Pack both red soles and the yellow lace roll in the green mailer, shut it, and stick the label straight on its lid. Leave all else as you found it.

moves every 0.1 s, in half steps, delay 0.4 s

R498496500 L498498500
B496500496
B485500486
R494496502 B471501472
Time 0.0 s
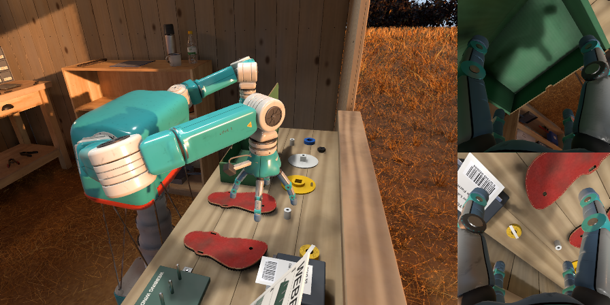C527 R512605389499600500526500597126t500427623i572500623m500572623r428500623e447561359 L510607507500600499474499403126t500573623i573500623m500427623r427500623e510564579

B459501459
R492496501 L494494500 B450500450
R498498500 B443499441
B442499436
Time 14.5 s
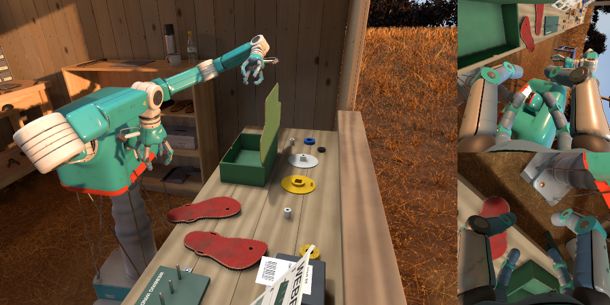C527 R434606447491599513521489597059t500463623i537500623m500536623r464500623e408556375 L516568550474550417556439445040t500527623i527500623m500473623r474500623e467571614

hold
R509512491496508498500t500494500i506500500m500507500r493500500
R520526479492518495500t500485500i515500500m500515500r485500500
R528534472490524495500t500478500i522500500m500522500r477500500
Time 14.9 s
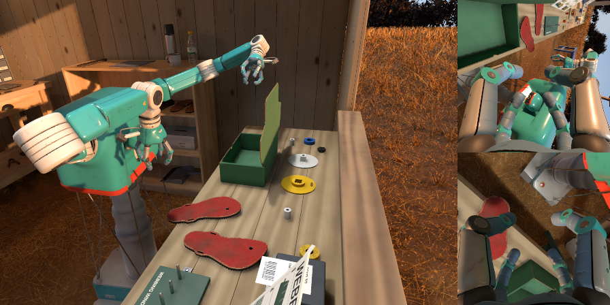C527 R434606447491599513521489597059t500463623i537500623m500536623r464500623e408556375 L516568550473550417556439445040t500527623i527500623m500473623r474500623e467571614

R530536470490526495500t500474500i526500500m500526500r474500500
R532538470490526495500t500480500i523500499m500523500r477500499
R530538470490526495500r485500499
R528536472490524495500t500494499
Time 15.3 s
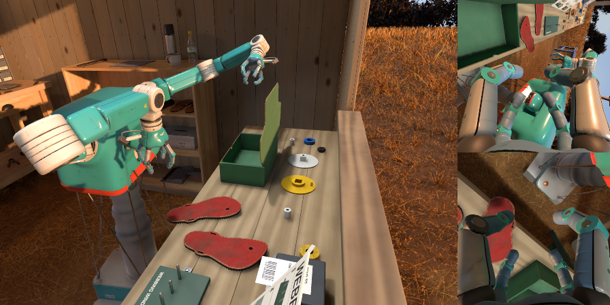C527 R437610444494599510530493595079t500453624i546500624m500546623r455500624e408558374 L516568550473550417556439445040t500527623i527500623m500473623r474500623e467571614

R524528478490520495500m500502500
R513516487494512496500
hold
hold
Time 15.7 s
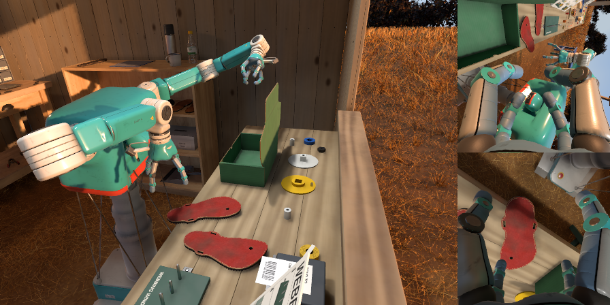C527 R445619437498600503548498588126t500429624i572500623m500572623r428500623e409561373 L516568550474550417556439445040t500527623i527500623m500473623r474500623e467571614

R498496502500500500500
R500500502
R508526503
R516554503500502500500
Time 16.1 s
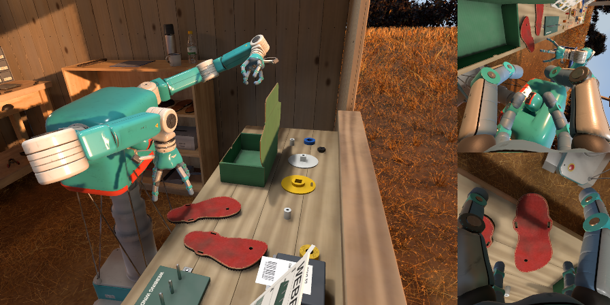C527 R447622435500600500554500584126t500427623i573500623m500573623r427500623e409562373 L516568550474550417556439445040t500527623i527500623m500473623r474500623e467571614

R520574505e532530506
R520580505
R514568505
R508552503
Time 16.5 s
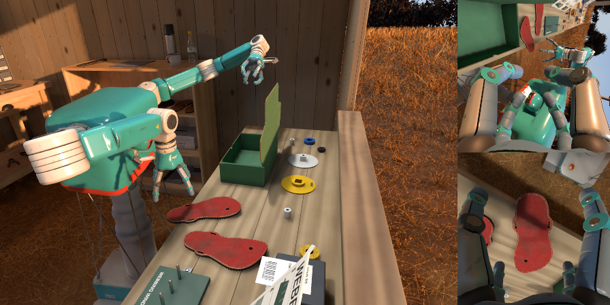C527 R449627435500600500554500584126t500427623i573500623m500573623r427500623e412565374 L516568550474550417556439445040t500527623i527500623m500473623r474500623e467571614

R502542500
R498536500
R498520500
hold
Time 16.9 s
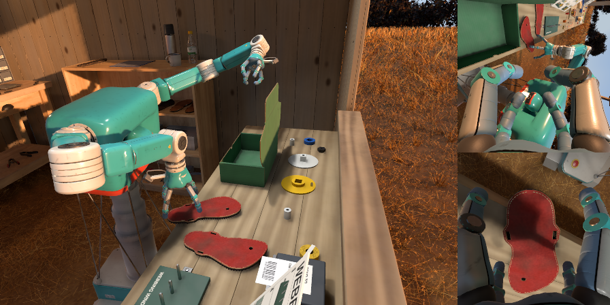C527 R453643436500600500555500584126t500427623i573500623m500573623r427500623e418572375 L516568550474550417556439445040t500527623i527500623m500473623r474500623e467571614

R498498502
Rt500505500i495500500m500496500r504500500
Rt500513500i487500500m500488500r512500500
Rt500512500i488500500r512500500
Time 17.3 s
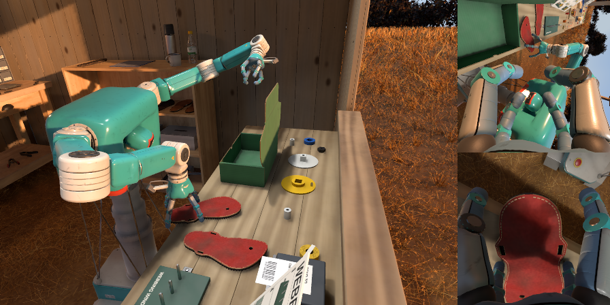C527 R453649436500600500555500584126t500427623i573500623m500573623r427500623e419575375 L516568550474550417556439445040t500527623i527500623m500473623r474500623e467571614

Rt500510500i489500500m500490499r499500500
Rt500506500i488500500m500504500r495500500
Rt500505500i488500500
Rt500498500i488500500
Rt500491500i488500500
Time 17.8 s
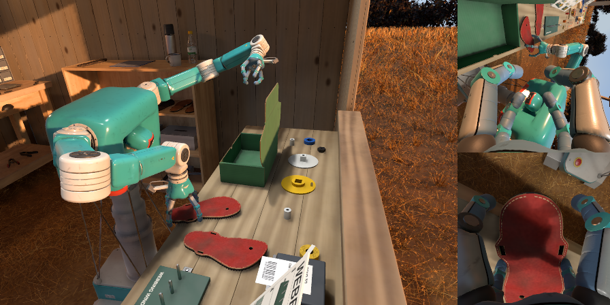C527 R453649436500600500555500584111t500439623i560500623m500564623r435500623e419575375 L516568550473550417556439445040t500527623i527500623m500473623r474500623e467571614

Ri488500500
Rt500508501i489500499m500485503r515500504
Rt500522500i479500495m500470503r531500504
Rt500529498i470500490m500460500r543500501
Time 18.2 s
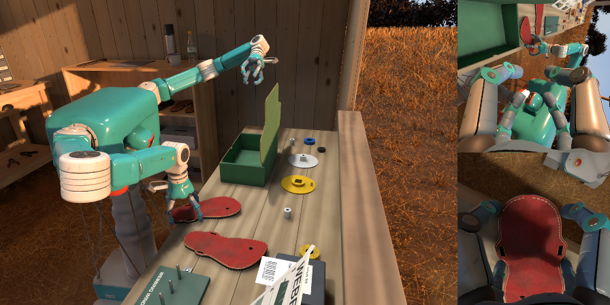C527 R453649436500600500555500584113t500442623i547500623m500569623r430500623e419575375 L516568550473550417556439445040t500527623i527500623m500473623r474500623e467571614

Rt500524498i469500490r541500501
hold
hold
hold
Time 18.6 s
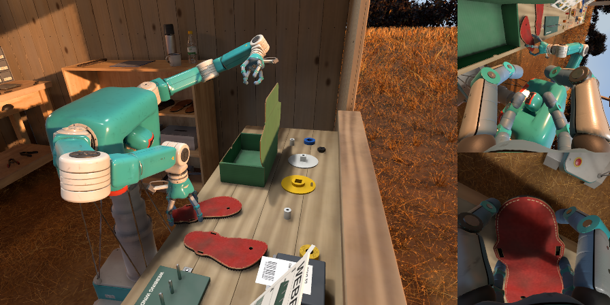C527 R453649436500600500555500584101t500444624i541500623m500559625r434500624e419575375 L516568550473550417556439445040t500527623i527500623m500473623r474500623e467571614

hold
hold
Rm501473499
R498496498
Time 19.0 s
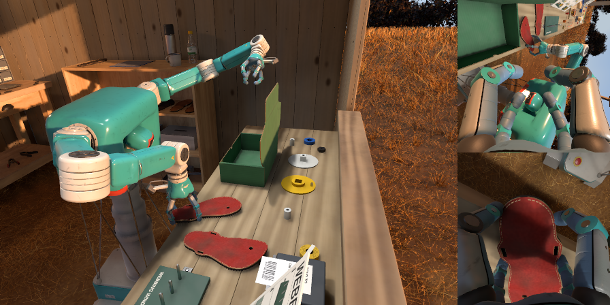C527 R453649436501600500555499584093t500448624i537500623m500554626r438500625e419575375 L516568550473550417556439445040t500527623i527500623m500473623r474500623e467571614

R498472500500500502500
R502442506502498502500m501475499r535499500
R507422521504490500500i475499492m501475499r535499500
R513416535506482500500i476499492m501475499r535499500
R522420554508474501500i476499492m502475499r535498500e530466530
R531426568510468501500i476499492m502475499r534498500e545468543
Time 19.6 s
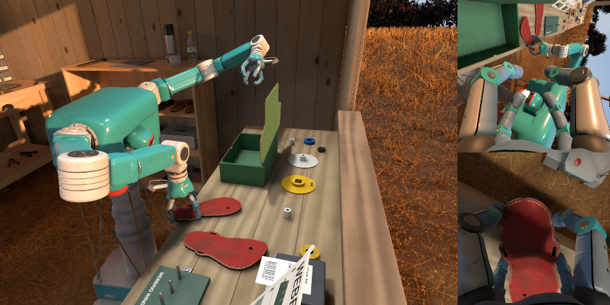C527 R453645436500600500555500584090t500448624i536500622m500552626r439500625e418572375 L516568550473550418556439445040t500527623i527500623m500473623r474500623e467571614

R543440573508466501500i476498492m502475499r534498500
R555458574504464498500i476498492m502476498r534498499
R565474575502462498500i476498492m502476498r534498499
R571482573500462498500i476498492m502476498r534497500
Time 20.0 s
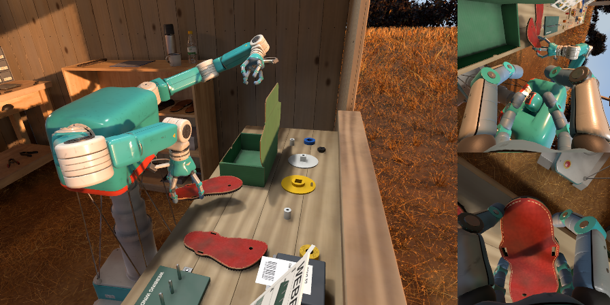C527 R457628446498600505541496591090t500448624i536500622m500552627r439500625e424565381 L516568550473550418556439445040t500527623i527500623m500473623r474500623e467571614

R573488572498464496500i476498492m502476498r533497500
R577492572496464494500i476498492m502476498r533497500
R579496572496462494500i476497492m502476498r533497499e549504596
R579500572496462496500i476497492m503476498r533497499
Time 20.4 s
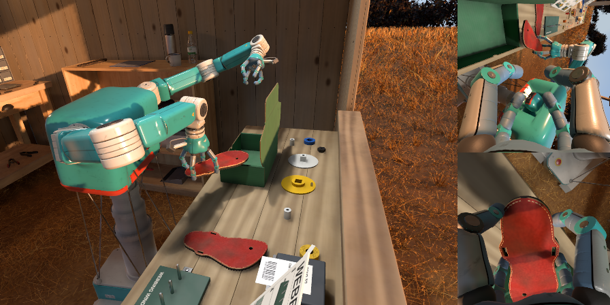C527 R470621462496600508514493599090t500449624i535500622m500552627r439500625e439565397 L516568550473550417556439445040t500527623i527500623m500473623r474500623e467571614

R579500570496464496500i476497492m503476498r533496499
R579502568496464494500i476497492m503476498r533496499
R575500566496466494500i476497492m503476498r533496499
R566498557496470494500i476496492m503476498r533496499
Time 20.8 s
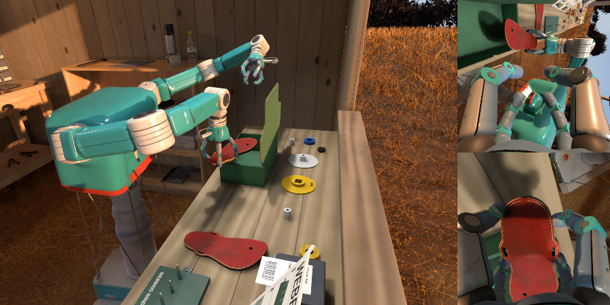C527 R487620478497600504485495599089t500449624i535500622m500552627r439500625e450567419 L516568550474550417556439445040t500527623i527500623m500473623r474500623e467571614

R538498533498482496500i476496492m503476498r533496499
Ri476496492m503476498r532495499
Ri476496492m503477498r532495499
Rt500519499i476496493m503477498r532495500
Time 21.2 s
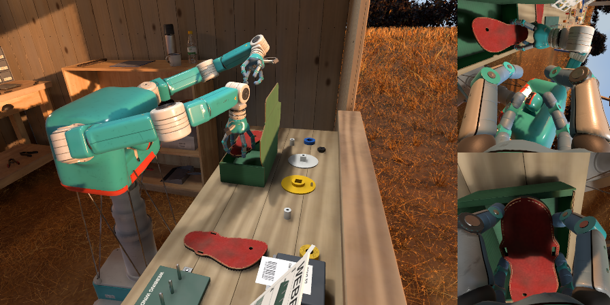C527 R504621493498600500459499591089t500449624i535500622m500552627r439500625e454571444 L516568550474550417556439445040t500527623i527500623m500473623r474500623e467571614

R500502500i476496493m503477499r532495500
R502526498i476496493m503477499r532495500
R502552498i476496492m504477498r531495500
R504568498t500519499i476496492m504477499r531495500e504530496
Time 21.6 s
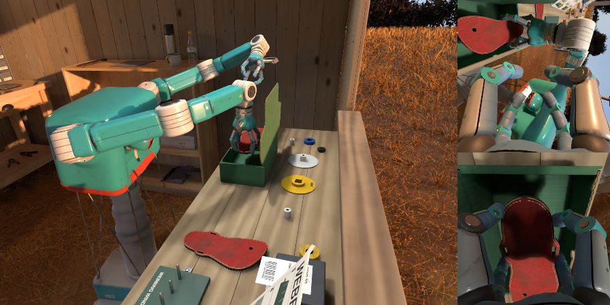C527 R507621496499600500455500589089t500449624i535500622m500552627r439500625e454571447 L516568550473550418556439445040t500527623i527500623m500473623r474500623e467571614

R504570500502500498500i476496492m504477499r531495500e506534498
R502566500i476496492m504477499r531495500
R502560500i476495492m504478499r531495500
R502548498t500520498i476495492m504478498r531495500
